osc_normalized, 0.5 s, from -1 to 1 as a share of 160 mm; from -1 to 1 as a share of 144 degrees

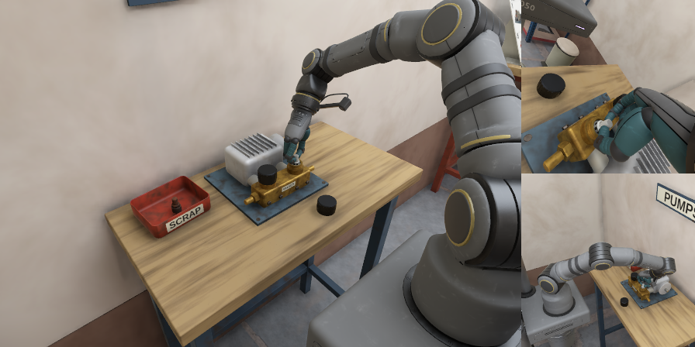R 470 -69 896, 0 6 -100, -30 95 5, 2, tips 15 28 90, 15 47 92, 6 38 53. Base. Camera 15 385 1325, 64 -50 -59, -62 -78 -1

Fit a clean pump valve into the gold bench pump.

[-0.005, 0.000, -0.073, 0.000, 0.000, 0.000, 0.99, 0.000, 0.000, 0.000, 0.000, 0.000, 0.000, 0.000, 0.000, 0.000, 0.000, 0.000, 0.000]
